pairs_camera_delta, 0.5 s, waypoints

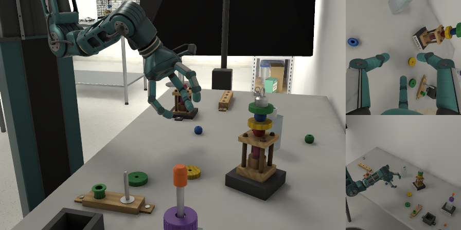R 28 -24 841, 48 86 -16, -31 -1 -95, 71, tips 0 -44 152, 37 22 152, -38 22 152. Base. Camera 372, -1 -94 -33

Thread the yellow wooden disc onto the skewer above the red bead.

position x=+3 y=+100 z=-90 rotation rx=-0.8 ry=+10.3 rz=+2.5 grip=-1 thumb thumb_x=+0 thumb_y=+0 thumb_z=+0 index index_x=+0 index_y=+0 index_z=+0 middle middle_x=+0 middle_y=+0 middle_z=+0
